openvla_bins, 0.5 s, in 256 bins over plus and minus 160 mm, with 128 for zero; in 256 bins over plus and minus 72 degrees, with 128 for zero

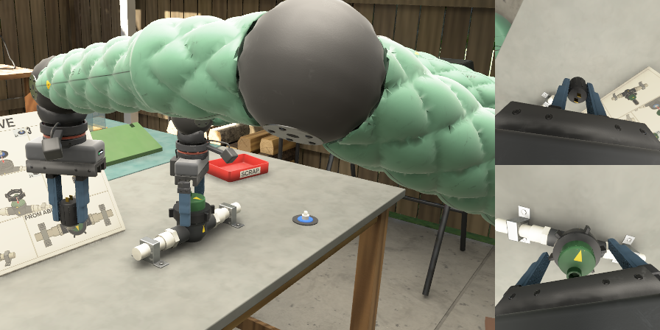R -118 95 1152, -3 95 30, -15 29 -94, 110. L -287 78 868, -3 95 30, -99 -6 10, 30. Camera 511, 3 -95 -30

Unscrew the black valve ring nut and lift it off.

128 128 128 125 222 157 255 128 128 128 128 128 128 37
